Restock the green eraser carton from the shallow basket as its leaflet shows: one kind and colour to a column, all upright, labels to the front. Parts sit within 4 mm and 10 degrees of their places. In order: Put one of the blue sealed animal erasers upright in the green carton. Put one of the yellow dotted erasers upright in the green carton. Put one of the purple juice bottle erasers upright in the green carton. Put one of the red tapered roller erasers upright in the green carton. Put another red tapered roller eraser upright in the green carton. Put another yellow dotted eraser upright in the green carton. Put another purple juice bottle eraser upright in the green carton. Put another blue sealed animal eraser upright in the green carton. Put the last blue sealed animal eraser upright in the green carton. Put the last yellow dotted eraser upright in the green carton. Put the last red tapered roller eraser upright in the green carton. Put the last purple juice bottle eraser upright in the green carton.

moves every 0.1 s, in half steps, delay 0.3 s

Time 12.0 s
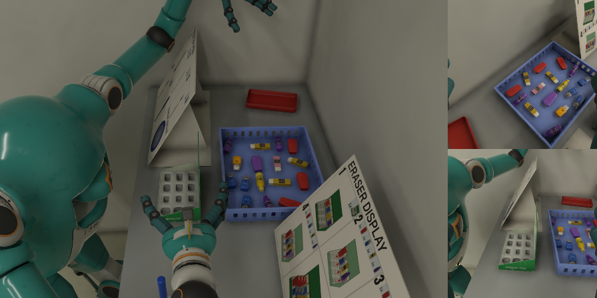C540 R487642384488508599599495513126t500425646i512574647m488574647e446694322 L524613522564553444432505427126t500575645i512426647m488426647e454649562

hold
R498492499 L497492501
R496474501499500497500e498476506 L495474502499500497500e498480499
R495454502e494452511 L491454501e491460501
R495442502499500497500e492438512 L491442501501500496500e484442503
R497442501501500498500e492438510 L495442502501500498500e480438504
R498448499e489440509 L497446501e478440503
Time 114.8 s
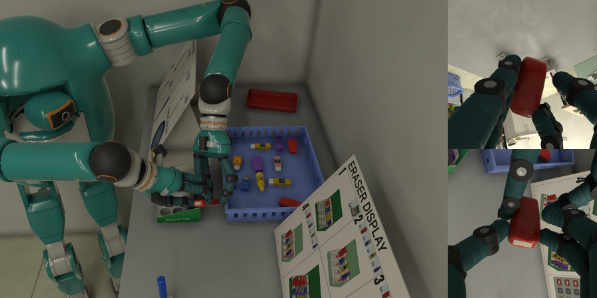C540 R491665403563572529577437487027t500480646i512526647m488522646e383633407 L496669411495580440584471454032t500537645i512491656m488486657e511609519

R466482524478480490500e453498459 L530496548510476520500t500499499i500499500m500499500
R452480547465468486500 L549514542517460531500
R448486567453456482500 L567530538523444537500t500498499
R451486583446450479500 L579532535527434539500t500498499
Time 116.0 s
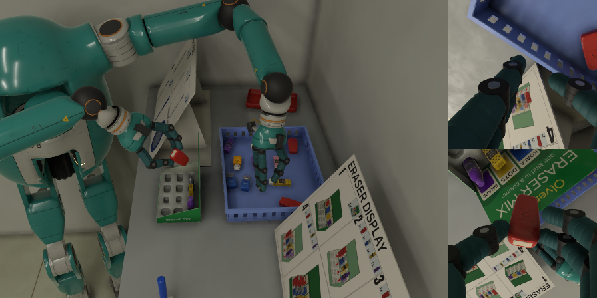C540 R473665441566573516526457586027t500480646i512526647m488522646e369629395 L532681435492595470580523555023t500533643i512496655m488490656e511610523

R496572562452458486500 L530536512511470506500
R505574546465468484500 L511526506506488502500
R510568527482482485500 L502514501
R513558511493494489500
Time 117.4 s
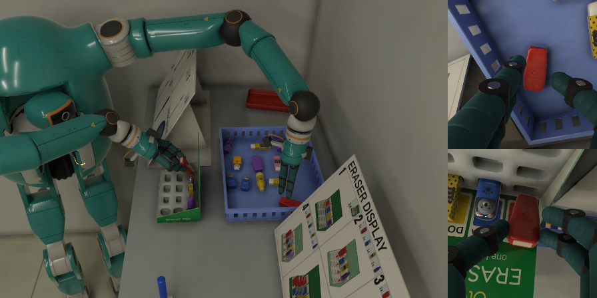C540 R475694463574567509477513596027t500480646i512526647m488522646e381640406 L546692441492598484544518588025t500535644i512496655m488490656e512616512

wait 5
R501508498496498494500 L501502498499496496500
R501514496495498490500 L499506496498490493500
R499512497498498493500 L498518493499488491500
R498508499 L496528492501486492500
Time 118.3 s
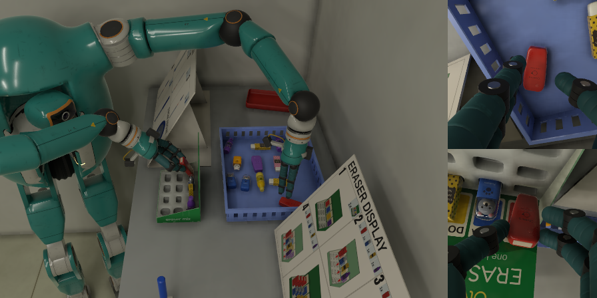C540 R475694463574567509477513596027t500480646i512526647m488522646e381640406 L546692441492598484544518588029t500539644i512496655m488490656e512616512

R496508501 L498538495500490494500
L499540497
R498502499499500504500 L500532500
R500500500497500509500 L500524500
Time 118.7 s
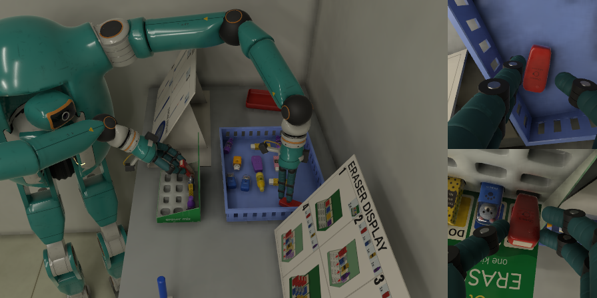C540 R475696463577563508476516596027t500480646i512526647m488522646e380643405 L546696440499599484537516591029t500539644i512496655m488490656e512616512

R508498501495502521500 L500518500
R516496501495502532500 L500514500
R522496503493502538500 L502510501
R525498502493502540500 L500508500
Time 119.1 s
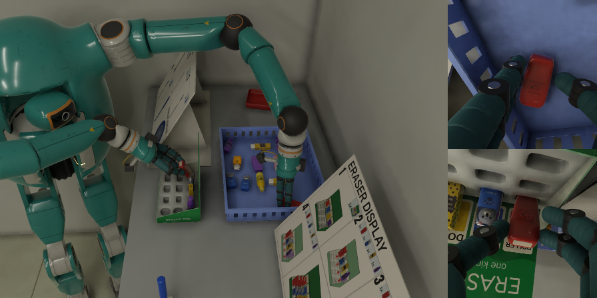C540 R474697463575566508476516596027t500480646i512526647m488522646e381642406 L546703439501599483536515592029t500539644i512496655m488490656e513618511

R522500503493502538500
R518500504495500532500
R509500503497500520500
hold
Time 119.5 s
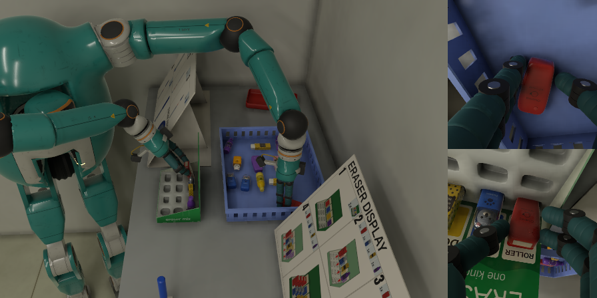C540 R478697463555583504473514595027t500480646i512526647m488522646e391629415 L546705439501599483536516592029t500539644i512496655m488490656e513619510

hold
Lt500494500
Lt500493500
Lt500492500
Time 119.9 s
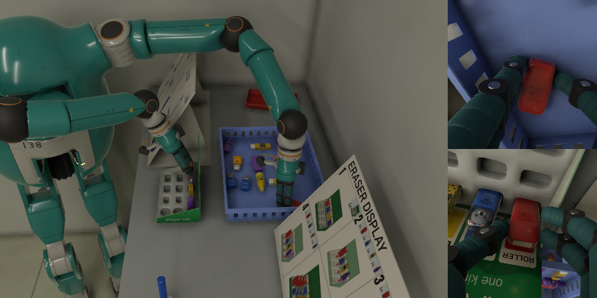C540 R480697464541591502471511595026t500480646i512525647m488522646e396627423 L546705439501599483536516592029t500539644i512496655m488490656e513619510

Lt500492500
Lt500491499
Lt500491499
Li500497501
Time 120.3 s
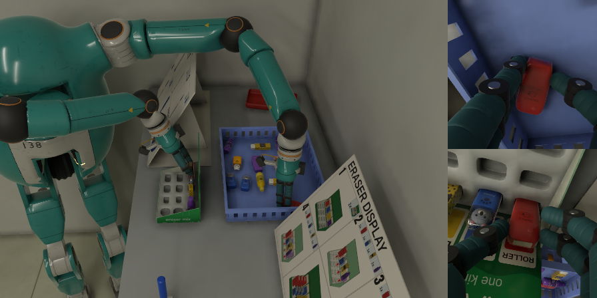C540 R480697464541591502471511595026t500480646i512525647m488522646e396627423 L546705439501599483536516592024t500534644i512496655m488490656e513619510

Li500499500m500499500
Lt500495499i500501500
Lm500501500
hold
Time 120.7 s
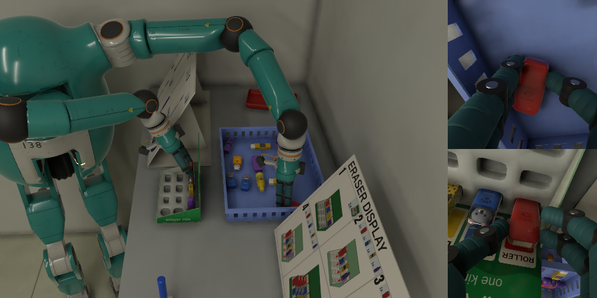C540 R480697464541591502471511595026t500480646i512525647m488522646e396627423 L546705439500599483536515592022t500529645i512493656m488488656e513619510

hold
R500500500501498498500t500503499m500496499 L500490500
R500500500501496498500t500501500m500499500 L500472500
Rt500498500i500502500m500501500 L502446501e496472511
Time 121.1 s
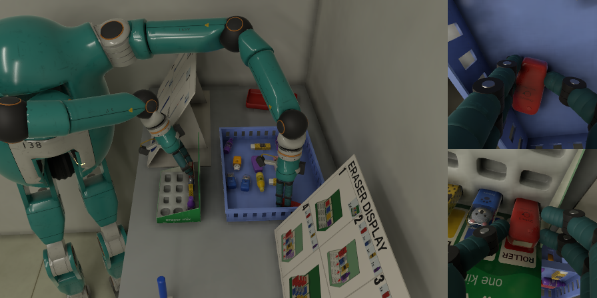C540 R480697464541591502471511595026t500480646i512525647m488522646e396627423 L546705439500599483536516592022t500529644i512492656m488487657e513619510

Rt500497500i500503500m500503500 L501430503e493464514
R500498500t500496500i500505500m500504500 L501440503e495476513
R500498500 L501460503e497486509
R500494500i500501500m500501500 L499484502
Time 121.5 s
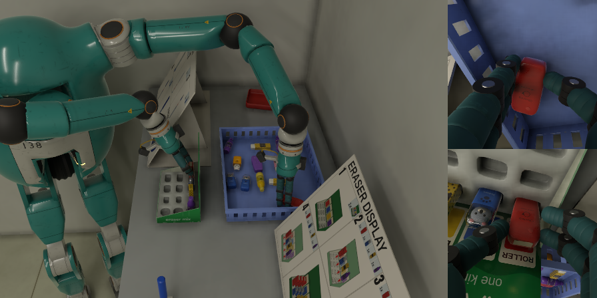C540 R480697464542591503470511595028t500479646i512526647m488523647e395627422 L546699440501599483536516592022t500528644i512491656m488486657e512616512

R500482500
R499474497t500497500i500498500
R496466494i500497500
R487464494e490470486
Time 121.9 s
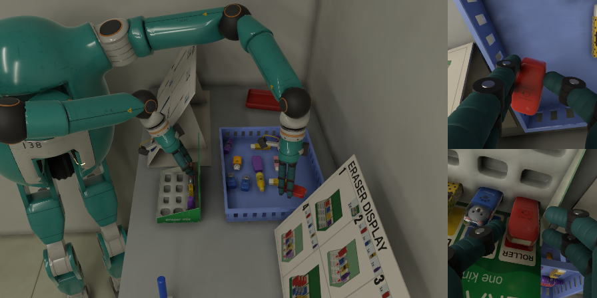C540 R480696464542591503469511595035t500475646i512529647m488526647e395627422 L546690440501599483536516592022t500528644i512491656m488486657e512612514

R483468494
R488482498
R496494501
L502500501
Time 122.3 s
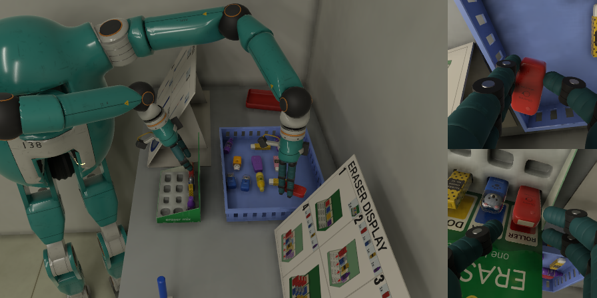C540 R479689463542591503470511595037t500473646i512527647m488526647e394622420 L546690440501599483536515592022t500528644i512491656m488486657e512613514

hold
R499498497 L500498500
R495492496503504499500 L495492496498504499500
R491480490505510498500 L488482492496512499500
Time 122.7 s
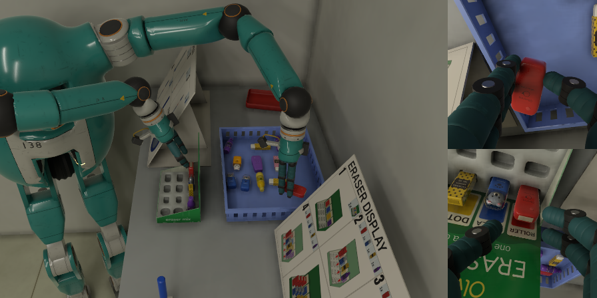C540 R477687463542591503469511595037t500472646i512526647m488526647e393620419 L546690440501599483536515592022t500528644i512491656m488486657e512613514

R491462471516528497500 L472472484491530495500
R496448450527546496500 L454468474486548493500
R504444432537562498500 L438470464481564487500
R513446420543570498500e465496461 L429474459476572483500
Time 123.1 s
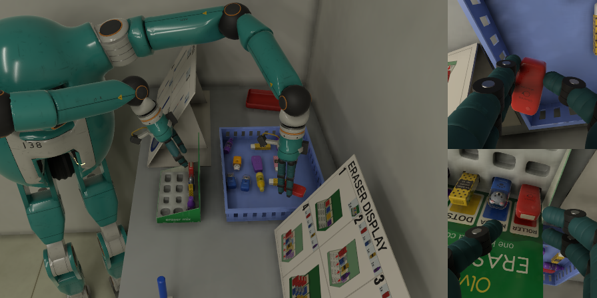C540 R476685462543590503473509596037t500472646i512526647m488526647e392619417 L545688439500598482540516590022t500528644i512491656m488486657e512612515

R517452413546574497500e466500463 L426476458475574481500
R518456411547574497500e467506468 L428476458476574477500
R517464407549574498500e470512471 L428476458476572473500
R518466405549572500500e474510476 L428474458474570470500
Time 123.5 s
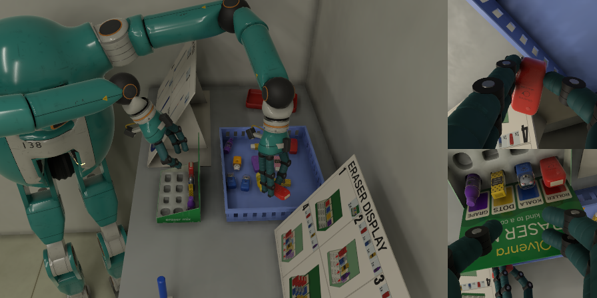C540 R477673448547588506516484598037t500472646i512526647m488526647e384617408 L532681432498595469576522561022t500528644i512491656m488486657e511610520

R518472405551570500500e481514481 L425478460473568468500
R518472403552570501500e486512485 L428476458472568465500
R520476405551568500500 L429476459472564463500
R519480413548562502500 L434480463474558464500
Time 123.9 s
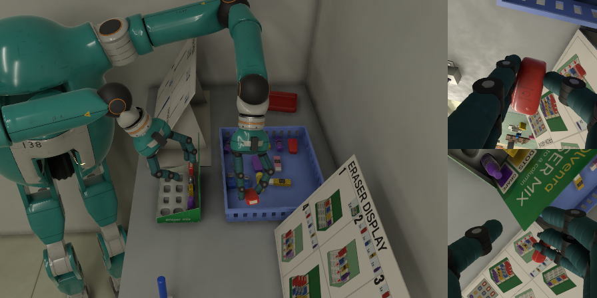C540 R480665428553584510562453563037t500472646i512526647m488526647e378619402 L516676423495588453599510509022t500528644i512491656m488486657e510609523

R521492438535546502500 L450484472480542472500
R525510464523528501500 L470492483489526483500
R527522490511514499500 L486496491494512494500
R525528500
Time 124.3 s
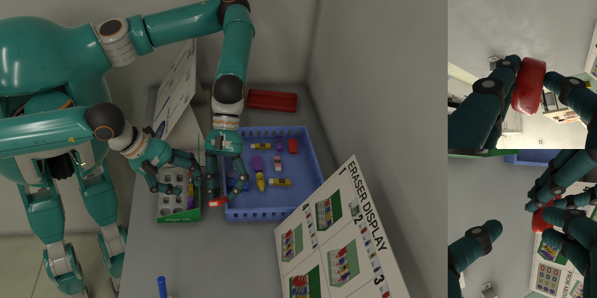C540 R484659408558580513580441505037t500472646i512526647m488526647e376622400 L500671414492579439591480463022t500528644i512491656m488486657e510609523

R518524504
R511516504 L499500502500500500500
hold
R502502501
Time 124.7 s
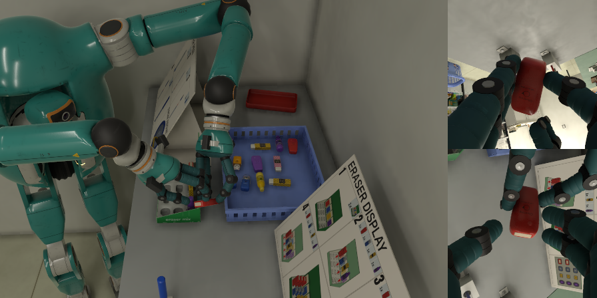C540 R489663403560579514580441487037t500472646i512526647m488526647e381625404 L496669412490575435584471454022t500528644i512491656m488486657e511609522

hold
hold
R501500498501498498500
R503502499503498497500
R501502498503500497500
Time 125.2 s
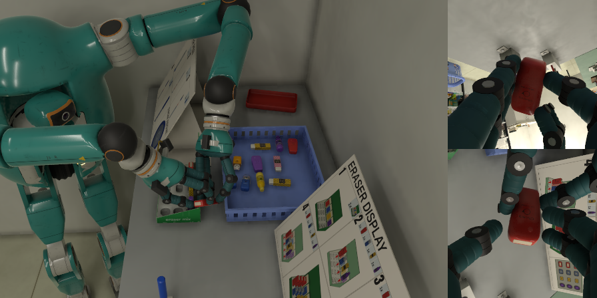C540 R491665404560579514580441488037t500472646i512526647m488526647e382626406 L496669412490575435584471454022t500528644i512491656m488486657e511609523

hold
hold
hold
Rt500506500m500496500
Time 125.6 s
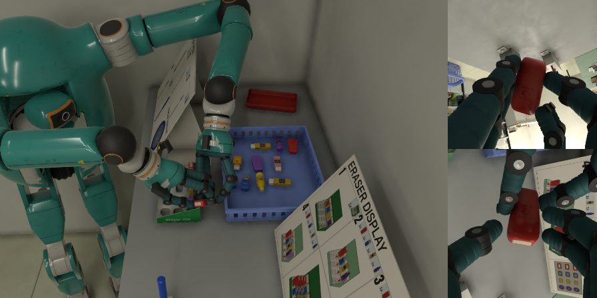C540 R491665403562577515579440487037t500472646i512526647m488526647e382627405 L496669412490575435584471454022t500528644i512491656m488486657e511609523

Rt500508499m500493498
Rt500508499m500493498
Rt500508498m500493498
Rt500508499m500493498
hold
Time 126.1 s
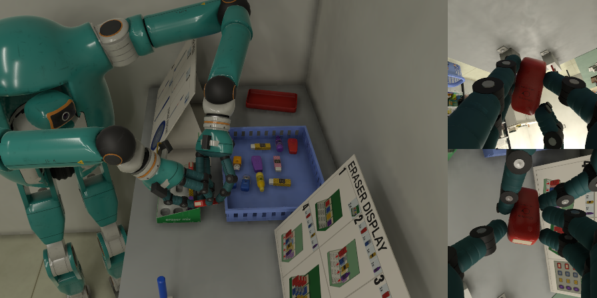C540 R491665403562577515579440487030t500477646i512526647m488523646e382627405 L496669412490575435584471454022t500528644i512491656m488486657e511609523

Rm500492498
Rt500506498
hold
hold
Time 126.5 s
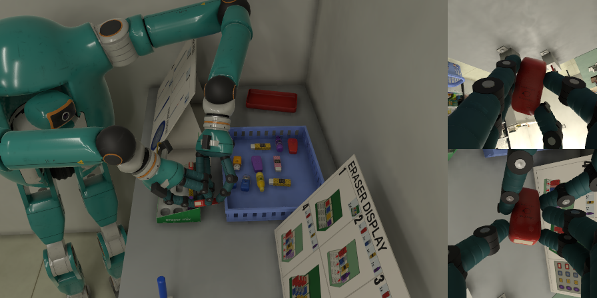C540 R491665403562577515579440487027t500480646i512526647m488522646e382627405 L496669412490575435584471454022t500528644i512491656m488486657e511609523

Lt500508501i500501500m500499500
Lt500506500i500501500m500499500
Lt500505499i500499500m500499500
Lt500505499i500499500m500499500
hold
Lt500502500
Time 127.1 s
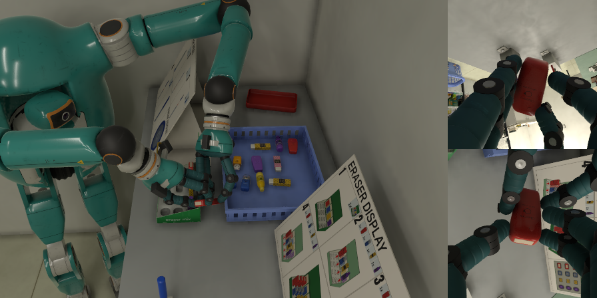C540 R491665403562577515579440487026t500480646i512526647m488522646e382627405 L496669412490575435584471454027t500533645i512492656m488488656e511609523

hold
Lt500500501
Lt500501501
R500500500
hold
Lt500501500
hold
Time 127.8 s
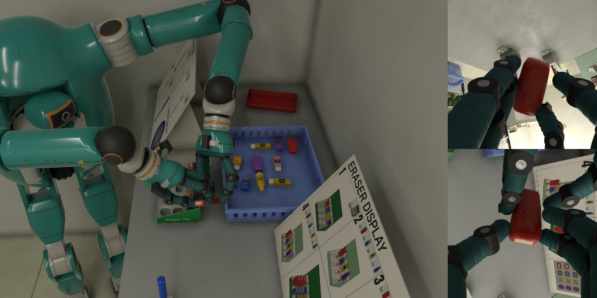C540 R491665403562577515579440487026t500480646i512526647m488522646e382627405 L496669412490575435584471454031t500537645i512490656m488489656e511609523

L501496509
R497496501500498500500 L503492522
R490486509494492498500 L508488545505504498500
R484476522487486495500 L513490566509508492500
